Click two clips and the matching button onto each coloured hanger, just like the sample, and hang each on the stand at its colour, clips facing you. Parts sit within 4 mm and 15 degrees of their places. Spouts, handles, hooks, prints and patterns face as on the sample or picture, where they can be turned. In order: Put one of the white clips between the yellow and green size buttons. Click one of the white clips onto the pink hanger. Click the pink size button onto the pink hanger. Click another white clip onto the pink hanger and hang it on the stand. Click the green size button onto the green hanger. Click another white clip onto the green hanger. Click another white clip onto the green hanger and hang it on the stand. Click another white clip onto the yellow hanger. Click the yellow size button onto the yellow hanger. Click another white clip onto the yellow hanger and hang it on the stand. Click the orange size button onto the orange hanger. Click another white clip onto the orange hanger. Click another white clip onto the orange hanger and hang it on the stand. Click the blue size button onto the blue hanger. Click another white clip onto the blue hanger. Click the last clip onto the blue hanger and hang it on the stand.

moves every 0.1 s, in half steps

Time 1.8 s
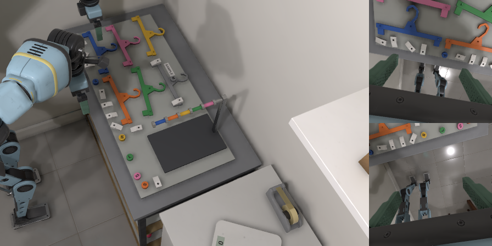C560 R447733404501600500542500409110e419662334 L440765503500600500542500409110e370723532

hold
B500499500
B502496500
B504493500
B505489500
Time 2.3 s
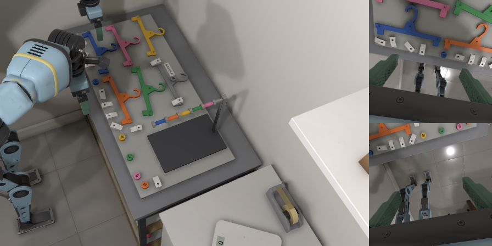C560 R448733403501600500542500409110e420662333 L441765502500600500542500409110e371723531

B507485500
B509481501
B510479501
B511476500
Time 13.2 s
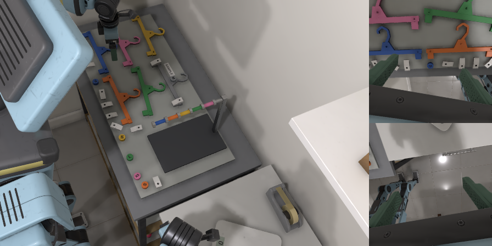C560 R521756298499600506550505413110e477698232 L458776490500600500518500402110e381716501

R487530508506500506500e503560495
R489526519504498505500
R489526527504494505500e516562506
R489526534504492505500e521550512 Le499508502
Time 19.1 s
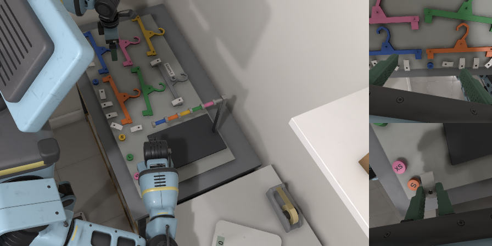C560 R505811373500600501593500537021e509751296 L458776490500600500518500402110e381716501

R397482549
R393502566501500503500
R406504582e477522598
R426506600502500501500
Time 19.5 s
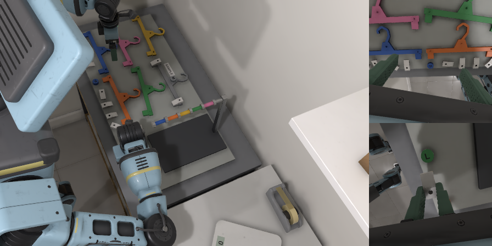C560 R482807387499600501593501537021e506757313 L458776490500600500518500402110e381716501

R449510608
R468538580
R485560540
R496556514
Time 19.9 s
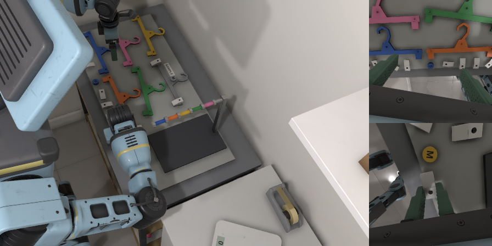C560 R474814404499600501593501537021e498760330 L458776490500600500518500402110e382716501

R502534501
R501514498
hold
hold
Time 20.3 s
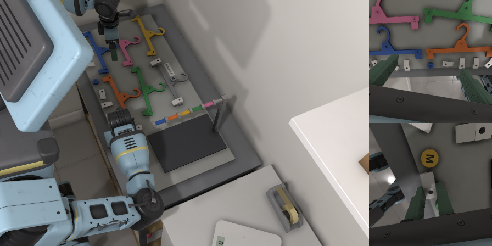C560 R474819404499600501593500537021e497762330 L458776490500600500518500402110e381716501

hold
R500500500500500500510
R500500500500500500509
hold
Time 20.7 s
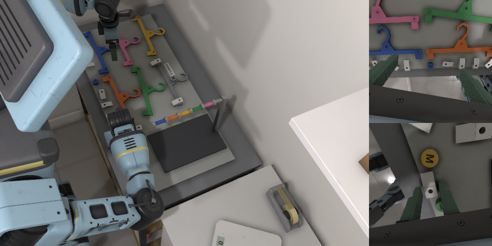C560 R474819404499600501593500537030e497762330 L458776490500600500518500402110e381716501

hold
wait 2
R502488501 L506508487500498500460
R501470498500500500540 L514518468500498500460
R499442490500504500540 L527534441500498500460
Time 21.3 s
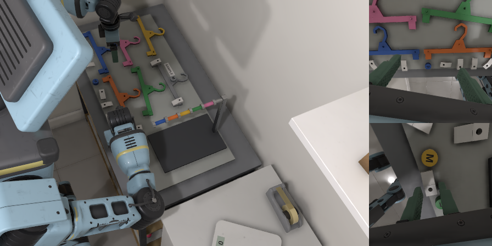C560 R474816404499600502593500537030e498761330 L459778487500600500519500402095e383717501

R496424473500508500540 L538546419498496499460
R493422442500518500540 L544556402500494500460e573524489
R492430415500526500540e537474441 L550558394500494500471e584526482
R496436398499530502538e550452430 L550560389500496500500e590534474
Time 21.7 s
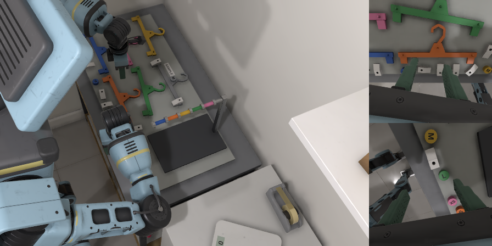C560 R473800393500600502597500525087e504756322 L468789467500600500523500403038e399722498

R505440395497534501500e550442423 L549560391498496499500e590542467
R525438401497536501500e541438414 L550560394498494499500e588542458
R543438408496536502500e535432408 L549560395498494499500
R560438418498536503500e525434401 L546556399500494500500
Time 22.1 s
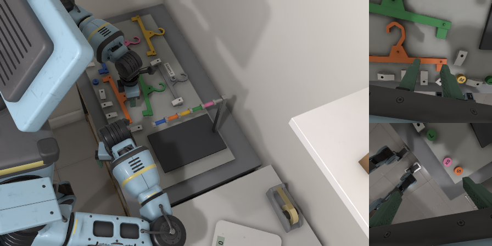C560 R477786372500600502600500500110e513743304 L479802444500600500527500404037e418732489

R570440424499536502500 L541552407500496500500
R575440428497534501500 L530536434
R575440428497534501500 L518522459499498497500
R574438429498534499500 L508510481
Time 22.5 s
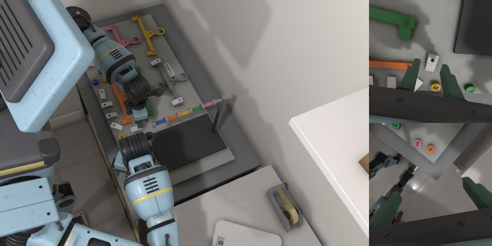C560 R493773356500600501596501474110e514732282 L485811428500600500529500404037e430738479

R574438429498534499500
R577440429498534499500
R576442430500534500500
R570446436500532500500
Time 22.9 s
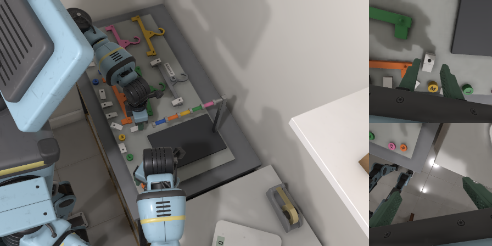C560 R509760340500600501587501450110e509723265 L486811428500600500529500404037e430739479

R560452444497528501500
R544464460497520501500
R527478475498512499500
R512490489
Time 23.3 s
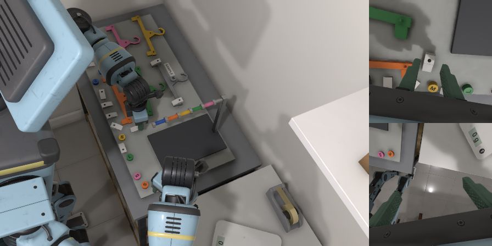C560 R519752331500600500578501437110e505719258 L486811428500600500529500404037e430739479

R504498498500502500500
R500500500
hold
R500500500 L500502500
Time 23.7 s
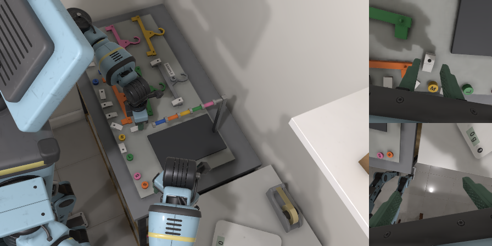C560 R519751330500600501577501436110e505719258 L486811428501600500529500404037e430739479

L500510500
L497520501
L497532501501500503500
L497540501
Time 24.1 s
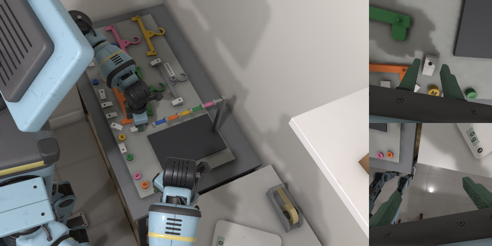C560 R519751330500600500577501436110e505719258 L485816428499600500529500404037e430741478

L497536501
L497524501
L499512502
hold
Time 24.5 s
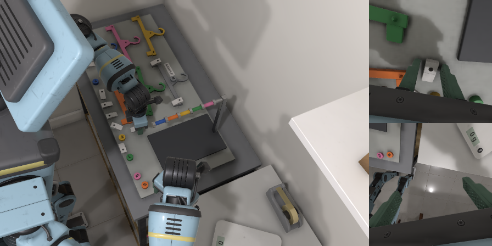C560 R519751330500600501577501436110e505719258 L485821428499600500529500404037e430744477

hold
L500500500500500500463
hold
hold
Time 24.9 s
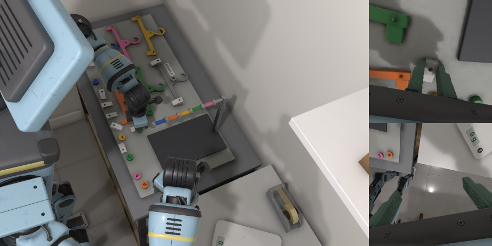C560 R519751330500600501577501436110e505719258 L485821428499600500529500404021e430744477

hold
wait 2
L500486500
L499470502e502478508
L497446515500498500500
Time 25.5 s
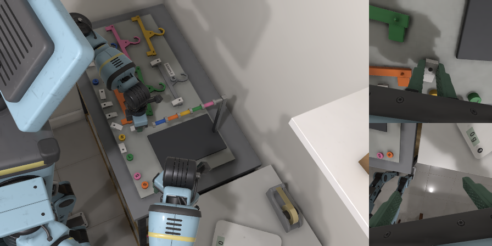C560 R519751330500600500577501436110e505719258 L485819428500600500529500404021e430742478

L494434537
L486452570500496500500
L482478601500494500500
L478496618499494502500
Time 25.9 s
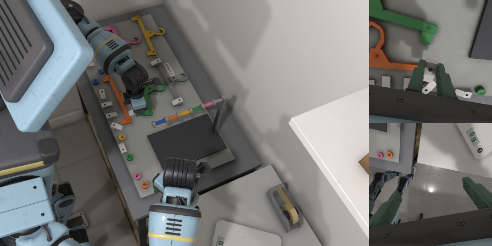C560 R519751330500600501577501436110e505719258 L482808442500600500532500405021e421735486

L477500620499494502500e438478538
L477504620502492501500e443478531
L478502618502492501500e449484526
L478504618499494502500e452490521
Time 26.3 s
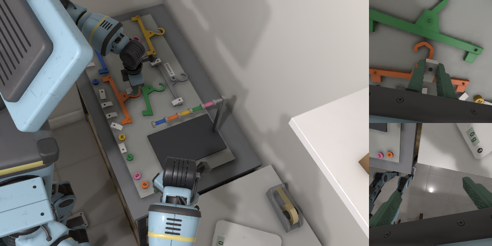C560 R519751330500600501577501436110e505718258 L478808465499600500537500407021e409731493

L478504618500494500500e457490517
L478502618502494501500e465490513
L477504617502494501500e474492509
L481502608500494500500
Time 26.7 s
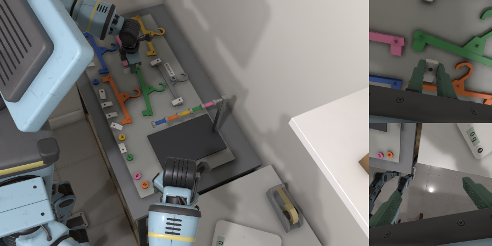C560 R519751330500600501577501436110e505719258 L473809494498600499541500409021e401729496

L482500594500494500500
L486502568502496501500
L492502540
L498500518500498500500
